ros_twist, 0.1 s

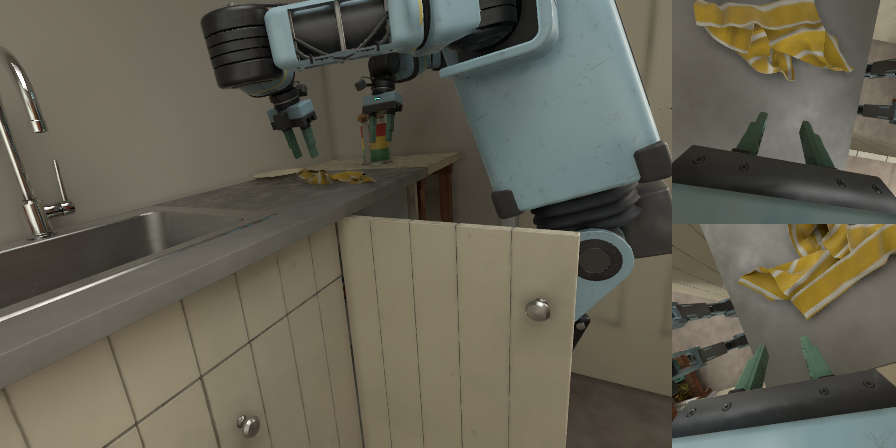R 395 -108 1020, 2 24 -97, 99 -12 -1, 46. L 476 148 1012, -2 -30 -95, -100 8 0, 46. Base. Camera -97 839 1064, 57 -78 -26, -82 -56 -12

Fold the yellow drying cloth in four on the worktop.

right_twist: {linear: {x: 0.000, y: 0.000, z: 0.000}, angular: {x: 0.00, y: 0.00, z: 0.00}}
right_gripper: {position: 0.046}
left_twist: {linear: {x: -0.007, y: -0.031, z: -0.009}, angular: {x: 0.19, y: -0.12, z: -0.40}}
left_gripper: {position: 0.046}
cmd_vel: {linear: {x: 0.000, y: 0.000}, angular: {z: 0.00}}
